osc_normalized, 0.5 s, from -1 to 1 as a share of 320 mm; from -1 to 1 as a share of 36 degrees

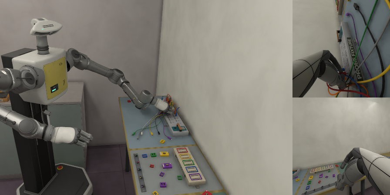R 537 -419 281, 43 60 -67, 90 -22 38, 8, tips 17 33 122, 19 68 124, 7 46 80, -11 44 71. L 789 369 57, 48 63 -61, -83 55 -8, 0, tips 18 -40 122, 19 -61 123, 7 -48 68, -11 -47 60. Base. Camera 967 -1196 901, -21 88 -42, 97 25 5

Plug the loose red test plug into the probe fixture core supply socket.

[-0.001, 0.000, 0.000, 0.000, 0.000, 0.000, 0.85, 0.000, 0.000, 0.000, 0.000, 0.000, 0.000, 0.000, 0.000, 0.000, 0.000, 0.000, 0.000, 0.004, 0.010, -0.048, -0.029, -0.043, -0.009, 1.00, 0.000, -0.012, -0.007, 0.003, 0.010, -0.010, 0.000, 0.000, 0.000, 0.000, 0.000, 0.000, 0.000, 0.000, 0.000]
